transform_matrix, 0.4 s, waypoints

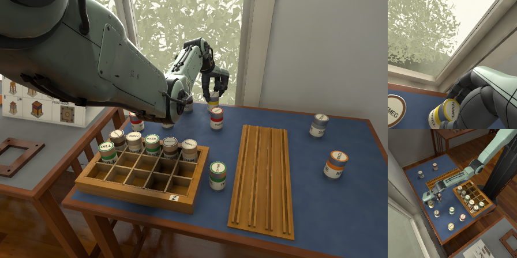R 826 111 93, 0 0 -100, 96 -28 0, 42, tips 20 25 149, 31 85 150, 8 86 150, -14 50 72. Base. Camera -22 -220 622, 71 35 -61, 43 -90 -3
matrix: 0.283 0.959 -0.002 0.826 0.959 -0.283 0.002 0.111 0.001 -0.002 -1.000 0.093; gripper: 0.042; thumb: 0.020 0.025 0.149; index: 0.031 0.085 0.150; middle: 0.008 0.086 0.150; ring: -0.014 0.050 0.072
base: 0.000 0.000 0.000

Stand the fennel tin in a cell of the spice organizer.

matrix: 0.278 0.961 0.001 0.826 0.961 -0.278 0.001 0.111 0.002 0.000 -1.000 0.136; gripper: 0.027; thumb: 0.021 0.035 0.147; index: 0.031 0.081 0.149; middle: 0.007 0.082 0.148; ring: -0.014 0.051 0.068
